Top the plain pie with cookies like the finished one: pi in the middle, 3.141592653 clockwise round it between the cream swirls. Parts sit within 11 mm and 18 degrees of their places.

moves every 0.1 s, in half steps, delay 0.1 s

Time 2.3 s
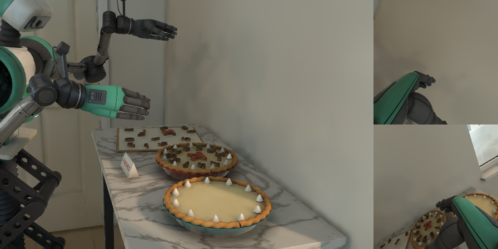C515 R461553493526539588596494474096t515488623i521606624m504606625r487607622l472604602e364596448 L481512622592529475470513406096t515512623i521394624m504394625r487393622l472396602e397556668

hold
Lm500502500
Li498500500m500519499r500511501l500502501
Li496500500m500544485r500542494l502524507
Li495500500m502555462r502564467l506554496
Lm502541456r503551448l507561468
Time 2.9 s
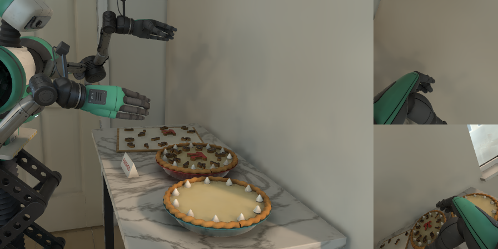C515 R461553493526539588596494474096t515488623i521606624m504606625r487607622l472604602e364596448 L481512622592529475470513406086t515512623i518395624m504427618r487422620l473410608e397556668

Li498500500m502518469l505539455
Lr501504479l501511465
Lm500501493l500499483
Lr500500495
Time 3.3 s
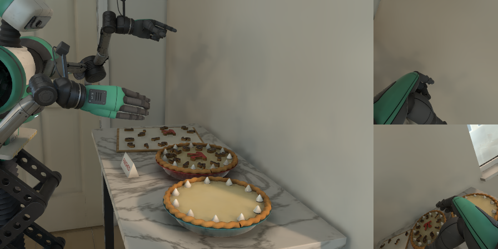C515 R461554493526539588596494474096t515488623i521606624m504606625r487607622l472604602e364596448 L481512622592529475470513406072t515512623i516395624m506456579r490461571l478461564e397556668

R498492500 L498492500l501500497e508512488
R498476500e495478497 L496476499e523526466
R498458498500500498500e493456493 L496458499500500498500e529530444
R498448498e494444491 L496446501e531522430
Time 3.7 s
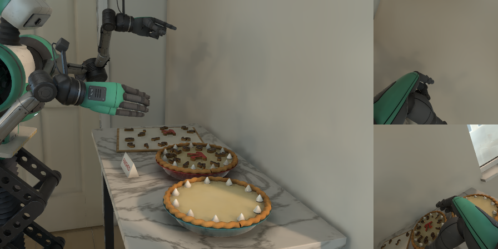C515 R461550493526539588596493474096t515488623i521606624m504606625r487607622l472604602e364594447 L481509622592529474470513406072t515512623i516395624m506457575r490460567l479461560e400558665

R498444500e498440488 L498444502e530514424
R500450500e498444490 L500452500e524506425
R502458500e495448493 L504462499e517506424
R502470500e489454498 L506474501500498502500e511510421
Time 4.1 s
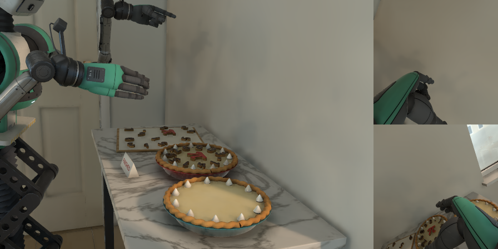C515 R461540493526539588596493474096t515488623i521606624m504606625r487607622l472604602e363583445 L480498622592529474470513406072t515512623i516395624m506457575r490460567l479461560e405561650

R502486502500500502500e488468500 Le507520422
L502500500
Le502512477
hold
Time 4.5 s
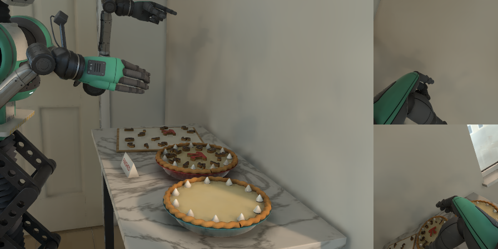C515 R461537493526539588596494474096t515488623i521606624m504606625r487607622l472604602e361576445 L481496622592530475470513406072t515512623i516395624m506457575r490460567l479461560e407564637

hold
R500498500
B501498499
B504493495
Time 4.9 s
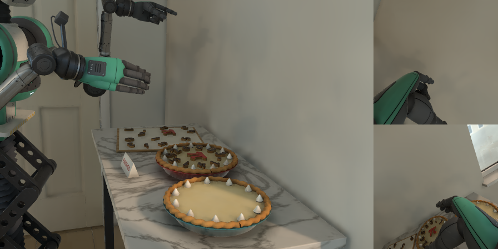C515 R461537493526539588596494474096t515488623i521606624m504606625r487607622l472604602e361576445 L481496622592530475470513406072t515512623i516395624m506457575r490460567l479461560e407564636

B510485488
B516476481
L509500490 B521467474
B526459468
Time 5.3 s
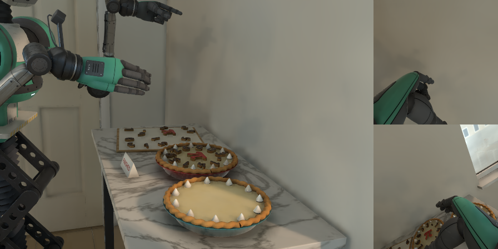C515 R463537483529539587595493471096t515488623i521606624m504606625r487607622l472604602e362576440 L488495612591529471467513407072t515512623i516395624m506457575r490460567l479461560e413564629

B530452463
L499498494500500500500 B533446459
B534442456
L499498496 B536439453
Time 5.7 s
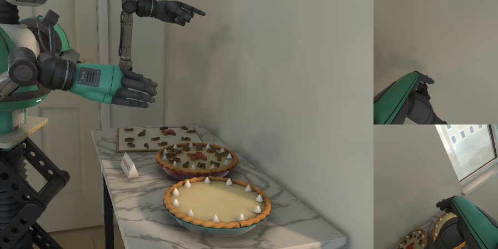C515 R470537452538539584592494461096t515488623i521606624m504606625r487607622l472604602e364576422 L508496578588529462457513411072t515512623i516395624m506457575r490460567l479461560e434564605

B538437452
B538437451
B537438452
B536441454
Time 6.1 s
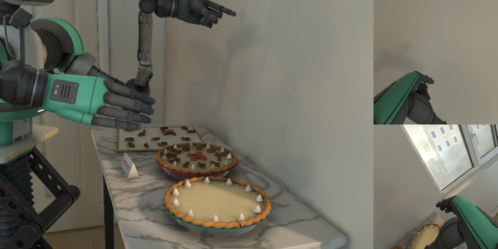C515 R472537413549539578586494449096t515488623i521606624m504606625r487607622l472604602e363576397 L527496532582530450445513417072t515512623i516395624m506457575r490460567l479461560e457564570

B534444457
L496498503 B531449461
B527456466
B523463471
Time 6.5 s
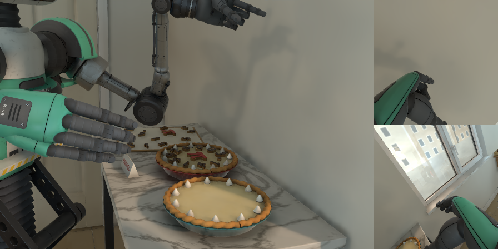C515 R470537378558539572579494439096t515488623i521606624m504606625r487607622l472604602e359576375 L539496490575530441436513424072t515512623i516395624m506457575r490460567l479461560e474564535

B518471477
B513480484
R497496507 B508490492
hold
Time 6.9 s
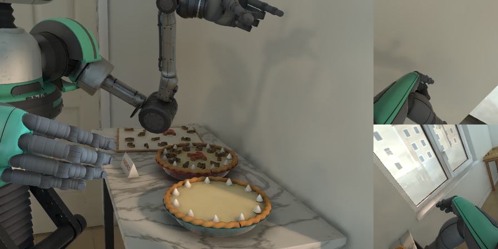C515 R467538361562539568575494435096t515488623i521606624m504606625r487607622l472604602e356576363 L542496468572530437432514428072t515512623i516395624m506457575r490460567l479461560e481564515

hold
hold
hold
hold
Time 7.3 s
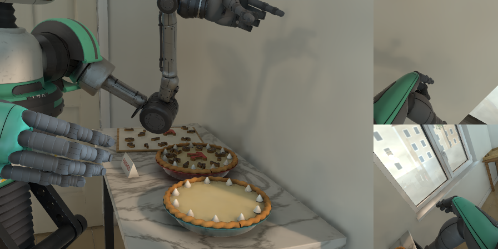C515 R467537362562539568575493435096t515488623i521606624m504606625r487607622l472604602e356576362 L542495470572529437431513428072t515512623i516395624m506457575r490460567l479461560e482564514

hold
hold
hold
hold
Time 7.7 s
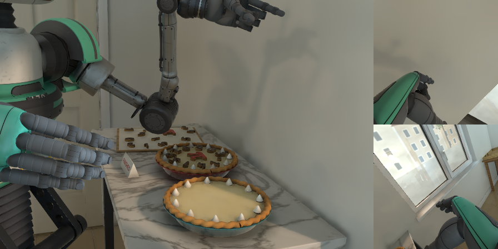C515 R467537361562539568575494434096t515488623i521606624m504606625r487607622l472604602e356576362 L542496469572529437431513428072t515512623i516395624m506457575r490460567l479461560e482564514

hold
hold
L502504502
L509512507501502504500
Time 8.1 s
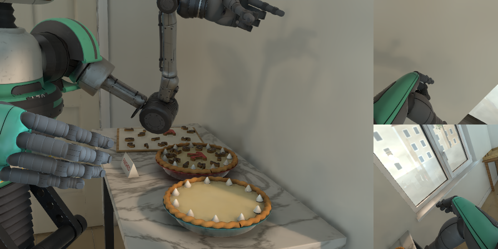C515 R467537361562539568575494434096t515488623i521606624m504606625r487607622l472604602e356576362 L542495469572529437431513428072t515512623i516395624m506457575r490460567l479461560e482564514

L521526515501504508500
L530542523504508513500
L540560532505510515500e479528518
L544574543503512518500e473536519
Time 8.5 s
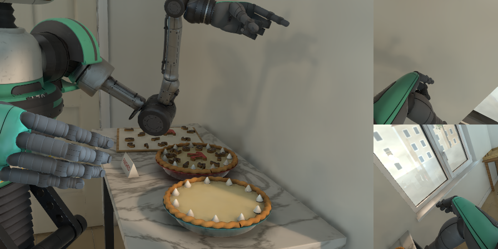C515 R467537361562539568575494435096t515488623i521606624m504606625r487607622l472604602e356576362 L547502472567535435428510431072t515512623i516395624m506457575r490460567l479461560e480566516

L546588555499514520500e466542524
L546600569498516523500e461544533
L543610584495516521500e454544538
L537618599493516519500
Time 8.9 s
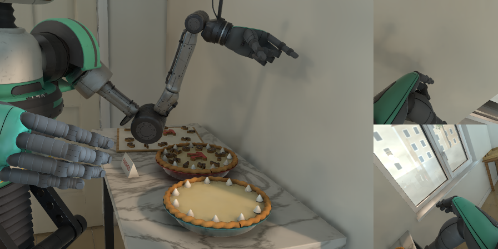C515 R467537361562539568575494435096t515488623i521606624m504606625r487607622l472604602e356576362 L556520483554544428420499439072t515512623i516395624m506457575r490460567l479461560e474574521

L526620615491514516500
L515616633488512510500
L500610652485506505500e422538554
L483604671482500501500e415532559
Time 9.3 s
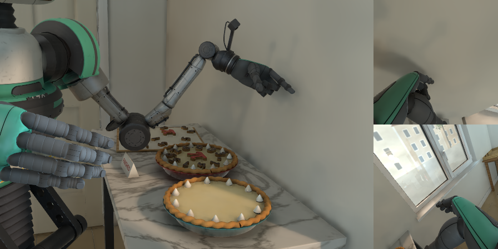C515 R467537361562539568575494435096t515488623i521606624m504606625r487607622l472604602e356576362 L560544507543543420415487448072t515512623i516395624m506457575r490460567l479461560e462583530

L463602689484494499500e408526565
L441610699490488504500e402518566
L421624702500486512500e398508566
L400632700509486519500i500496498e397496562
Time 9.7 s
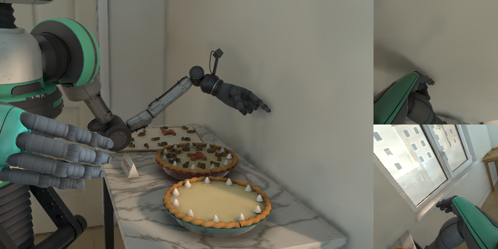C515 R467537361562539568575494435096t515488623i521606624m504606625r487607622l472604602e356576362 L552565544546536419418481446071t515512623i516397625m506457575r490460567l479461560e444589542

L380628699516488520500e398488558
L361608698521488519500i500499500e400478554
L348582692525486514500e405472549
L344554679526486512500e412466543
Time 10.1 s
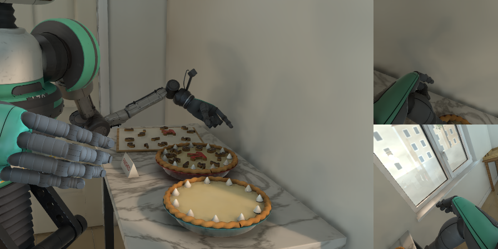C515 R467537361562539568575494435096t515488623i521606624m504606625r487607622l472604602e356576362 L528590585547550428426478437072t515512623i516393623m506457575r490460567l479461560e423587554

L345530662526488510500e419460538
L354506645526490508500e429456536
L365490627525492506500e438456531
L378480606525492504500e448460525
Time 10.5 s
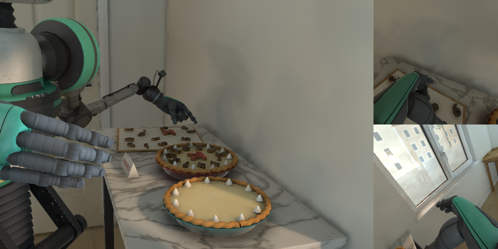C515 R467537361562539568575494435096t515488623i521606624m504606625r487607622l472604602e356576362 L498595618550564442433487427072t515512623i516394624m506457575r490460567l479461560e407579562

L395472587523494502500e455462520
L414470569518496501500e464466516
L434472554514496502500e474472515
L454478538511496502500e481480509
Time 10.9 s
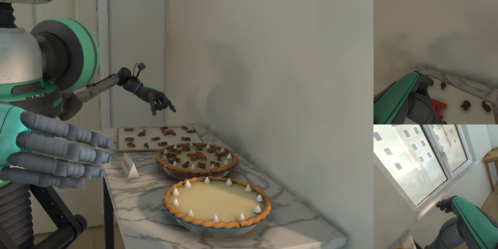C515 R467537361562539568575494435096t515488623i521606624m504606625r487607622l472604602e356576362 L478590635552572454435497424072t515512623i516394624m506457575r490460567l479461560e397571566

L471486521506498501500
L487494508
L496498503502500500500
hold
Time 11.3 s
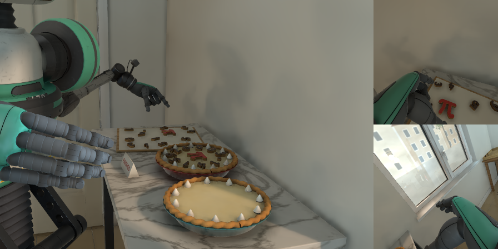C515 R467537361562539568575494435096t515488623i521606624m504606625r487607622l472604602e356576362 L473588639552574457436500423072t515512623i516394624m506457575r490460567l479461560e395569568

hold
L508508497503508504500t500499501i500507502
L513516494505518507500t500493502i500512502
L523528490510532512500t500488501i500516501
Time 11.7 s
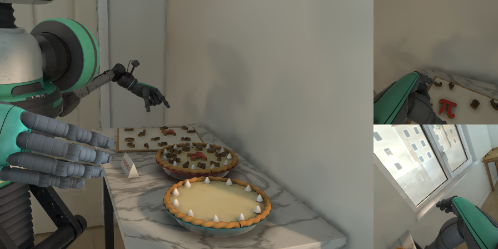C515 R467537361562539568575494435096t515488623i521606624m504606625r487607622l472604602e356576362 L473589639549576457434500425070t515512623i516398625m506457575r490460567l479461560e395568568

L528538487517540515500t500487501i499512500
L532548484521546517500t500490500i499504500
L530554485521544515500i499505500
L524548488516536511500t500496498i500504500
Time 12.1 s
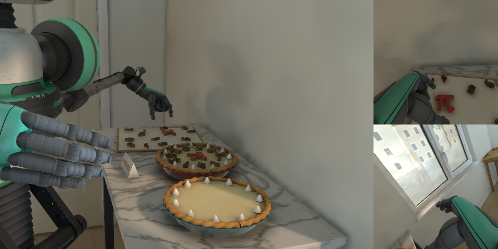C515 R467537361562539568575494435096t515488623i521606624m504606625r487607622l472604602e356576362 L478598637529585456416500446048t515497625i515411626m506457575r490460567l479461560e401565573

L515536491512524508500t500501500m500500499
L507520495t500487500i501515499m500500497r500499498l500500498
Lt500496500i501500500m501500500r500499500l500500499
Lt501491500i501506500m500500499r500499499
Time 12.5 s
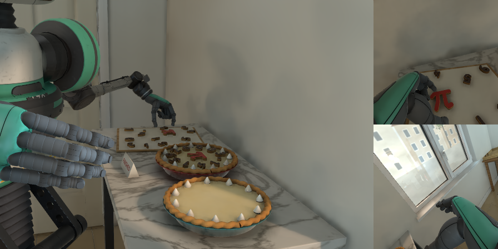C515 R467537361562539568575494435096t515488623i521606624m504606625r487607622l472604602e356576362 L481604635518589458409499459036t515490625i515422625m506456573r490460566l479461559e407564575

Lt500503499i500492500m500500501r500500501l500500501
Lt500503500
L502500500m500500501
L505502495502500498500
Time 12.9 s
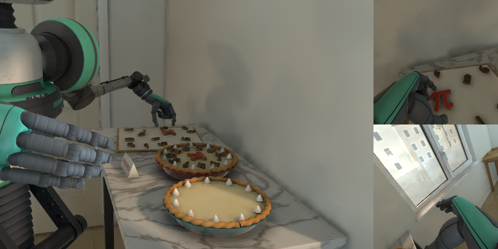C515 R467537361562539568575494435096t515488623i521606624m504606625r487607622l472604602e356576362 L481604635518589458409499458039t515491624i515416625m506457574r490460566l479461560e407564575

L507506493
L507506493
L507506495
L507506493
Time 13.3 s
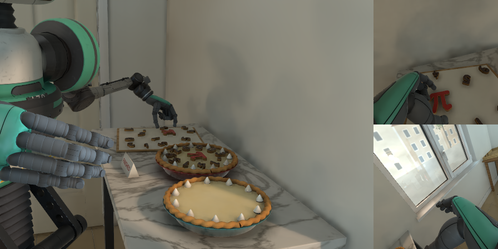C515 R467537361562539568575494435096t515488623i521606624m504606625r487607622l472604602e356576362 L482605634519589459409501459041t515492625i515415625m506456574r490460566l479461560e407565574

L509506492
L509506492
L507506493
L507508493
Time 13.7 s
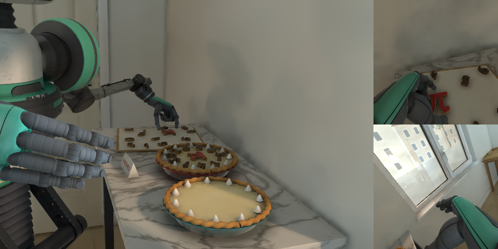C515 R467537361562539568575494435096t515488623i521606624m504606625r487607622l472604602e356576362 L484607633519589459409501458041t515492625i515415625m506456574r490460566l479461560e407566573

L507508495500498500500
L506510497
L502510498
L500510500
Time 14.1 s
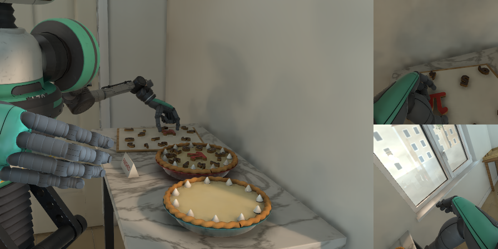C515 R467537361562539568575494435096t515488623i521606624m504606625r487607622l472604602e356576362 L485609632520589459409501458041t515492625i515415625m506456574r490460566l479461560e407567573

L500506500
L500506500
L500506500
L498506500
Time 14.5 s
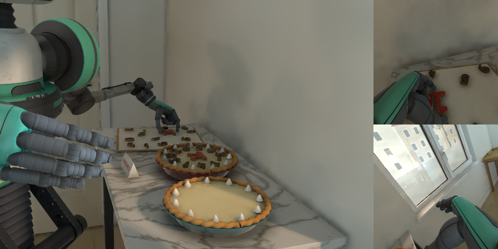C515 R467537361562539568575494435096t515488623i521606624m504606625r487607622l472604602e356576362 L485610632520589459409501458041t515492625i515415625m506456574r490460566l479461560e407568572

L500504500
L500504500
L500506500
L500506500
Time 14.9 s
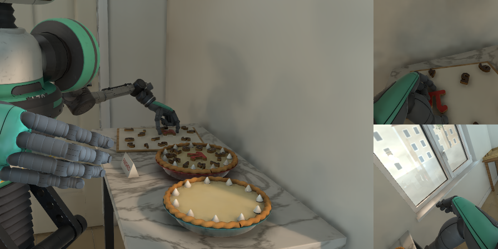C515 R467537361562539568575494435096t515488623i521606624m504606625r487607622l472604602e356576362 L485611632520589459409501458041t515492625i515415625m506456574r490460566l479461560e408568572

L500500500
hold
Li499500500
hold
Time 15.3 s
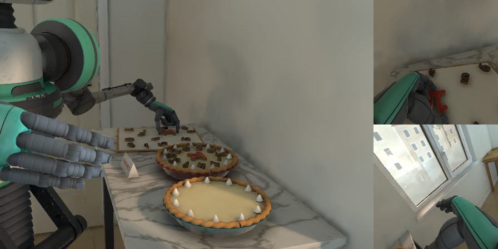C515 R467537361562539568575494435096t515488623i521606624m504606625r487607622l472604602e356576362 L485611632520589459409501458041t515492625i515415625m506456574r490460566l479461560e408568572

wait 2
Lt500496500i500506500
L500500500
hold
Lt499497500i500505500
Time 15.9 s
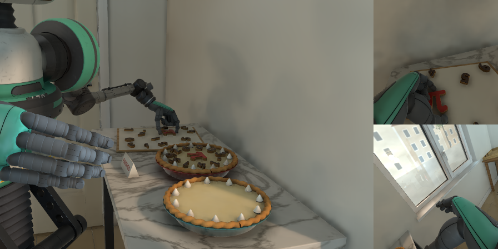C515 R467537361562539568575494435096t515488623i521606624m504606625r487607622l472604602e356576362 L485611632520589459409501458037t515489625i515419625m506456574r490460566l479461560e408568572

Lt499497500i500505500
Lt500497500i500505500
Lt500499500i500501500
Lt500495499i500505499m500500499r500500498l500500499
